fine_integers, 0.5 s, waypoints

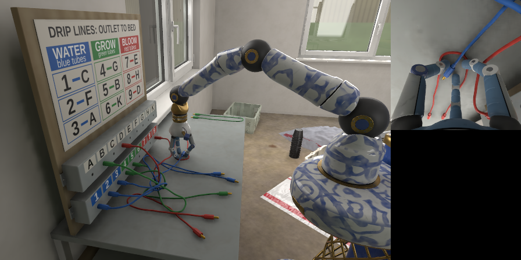R 504 -388 16, 0 1 -100, 93 -36 0, 28, tips 0 -22 147, 19 11 147, -20 11 147. Base. Camera 608 530 529, -16 -90 -40, -98 18 0
50414,-38810,1648,-25842,-17771,-76,2819,0,-2207,14676,1883,1094,14666,-1955,1101,14652,0,0,0

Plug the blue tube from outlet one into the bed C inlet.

49916,-39851,1598,-25825,-17770,-77,2988,0,-2226,14683,2058,1117,14743,-1991,1109,14664,20,4,2
